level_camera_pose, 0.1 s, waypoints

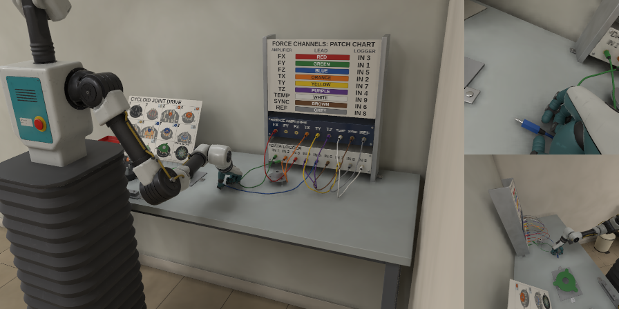R -63 736 1529, -22 97 14, 57 0 82, 10, tips 18 29 106, 18 65 108, 6 43 74, -10 40 66, -22 39 60. Base. Camera 736, -2 36 93, 100 5 0
R484684632478597514557500582010t500500500i500500500m500500500r500500500l500500500 B500500500

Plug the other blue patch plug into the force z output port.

R484685632479597515557500582011r500501499
